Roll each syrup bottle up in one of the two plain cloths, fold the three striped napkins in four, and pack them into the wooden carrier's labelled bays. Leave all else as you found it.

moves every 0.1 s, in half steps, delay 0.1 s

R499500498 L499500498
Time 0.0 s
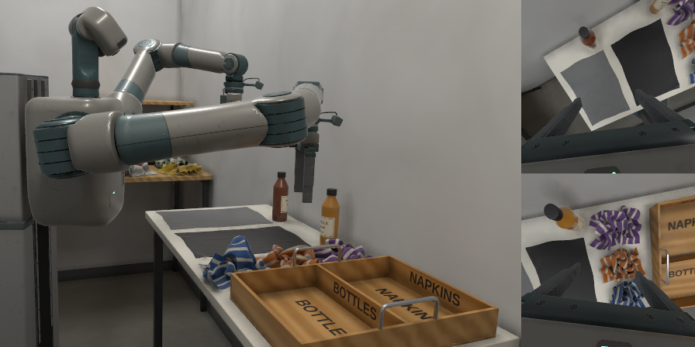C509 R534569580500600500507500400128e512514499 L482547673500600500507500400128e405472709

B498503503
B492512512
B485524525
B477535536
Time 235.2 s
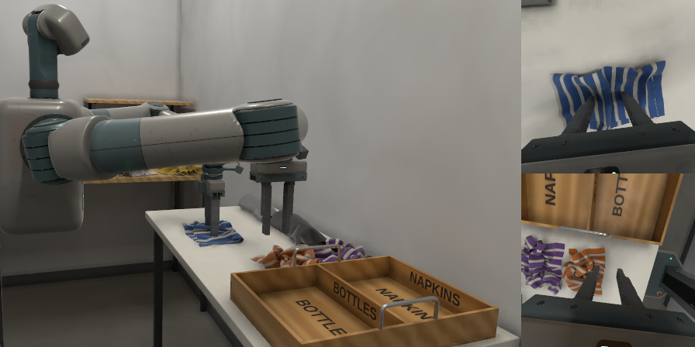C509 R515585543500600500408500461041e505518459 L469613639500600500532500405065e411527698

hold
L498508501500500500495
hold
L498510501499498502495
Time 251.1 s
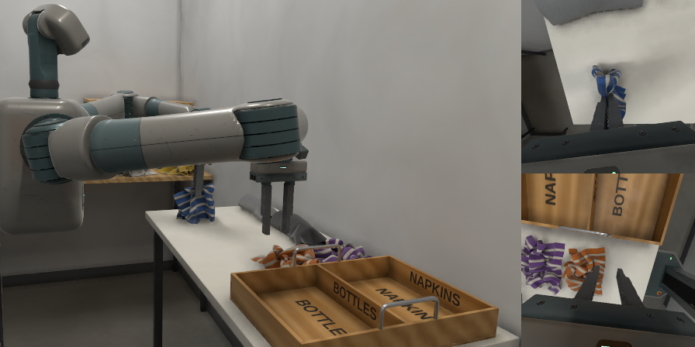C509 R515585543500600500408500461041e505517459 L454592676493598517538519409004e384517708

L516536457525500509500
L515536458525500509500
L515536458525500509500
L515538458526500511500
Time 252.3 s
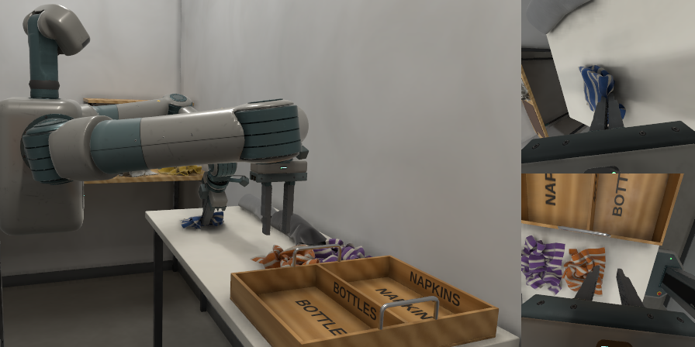C509 R515585543500600500408500461041e505517459 L462610654476579557531562428004e435519679

hold
hold
L501502498
hold
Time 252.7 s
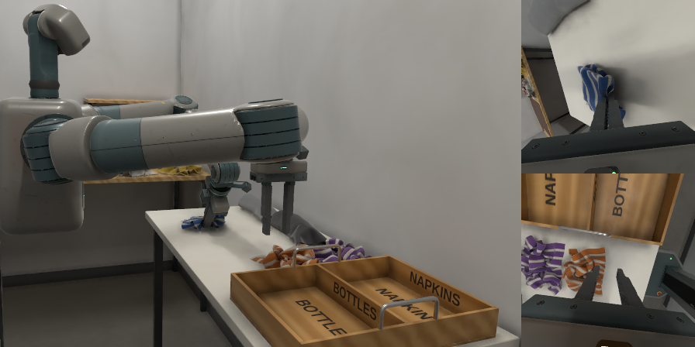C509 R515585543500600500408500461041e505517459 L463611653475577559530564429004e438520676

hold
hold
L497498503500500500513
L494494509500500500525
L493490513
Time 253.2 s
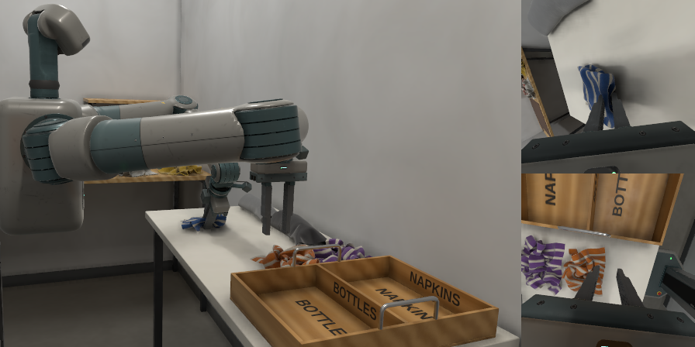C509 R515585543500600500408500461041e505517459 L463610653474576559530565430027e438520676

L493494511500502500512
L494490513
L495494511
hold
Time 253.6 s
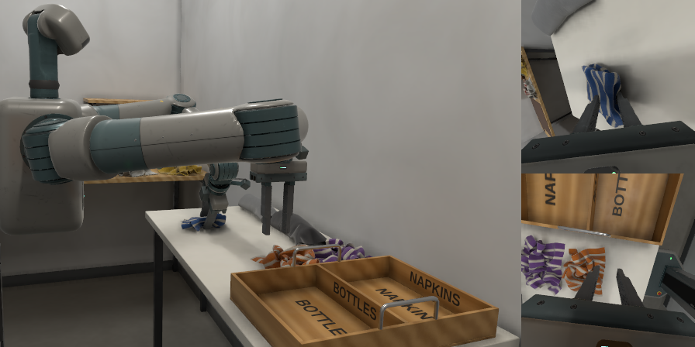C509 R515585543500600500408500461041e505518459 L462609655475577559529564429041e436519677

L495496505
hold
hold
hold
L503500490
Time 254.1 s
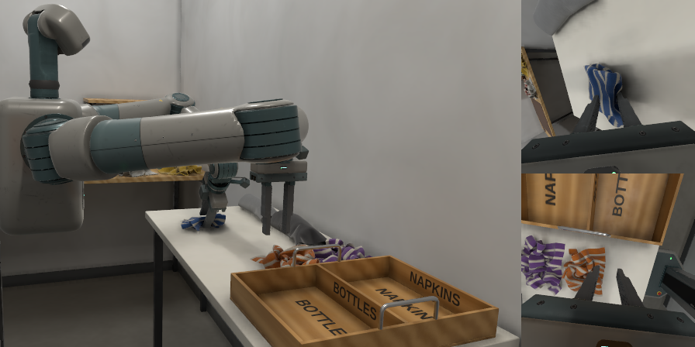C509 R515585543500600500408500461041e505517459 L462608656475577559529564429041e435518678

L508500479500498500503
L513500466
L515498458e531484461
L517494453e537468448
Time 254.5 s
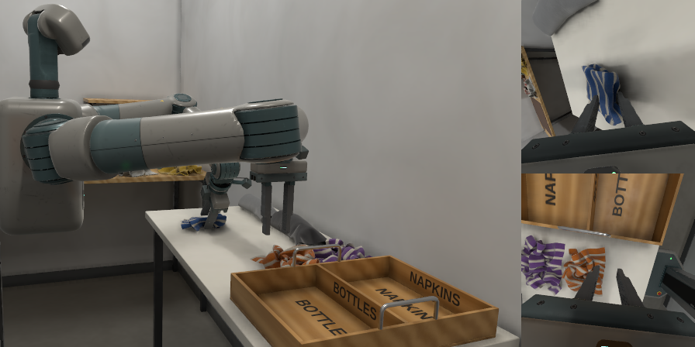C509 R515585543500600500408500461041e505517459 L463608652475577559530564429044e437519676

L517490451e535468447
L518488449
L520486449
L519482451497500497500
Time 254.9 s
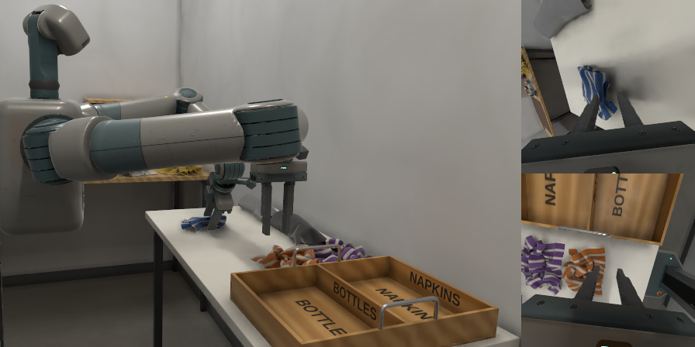C509 R515585543500600500408500461041e505518459 L467606643475576559530564429044e444514666

L518478455493500496500
L518472457487500494500
L517470459481500493500
L519468460476500489500
